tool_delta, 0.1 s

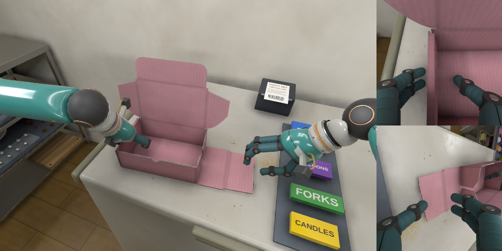R 169 421 321, -58 79 20, -75 -61 25, 40, tips 0 -29 145, 12 28 146, -12 28 146. L -158 456 425, 13 89 44, 95 1 -31, 48, tips 0 33 145, 12 -31 147, -12 -32 146. Base. Camera 1269, 0 68 74, 100 0 0

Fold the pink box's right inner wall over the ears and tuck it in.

R498497505500500500501t500500500i500501500m500500500 L497504497504492501510t500506500i500494500m500494500 B500500500
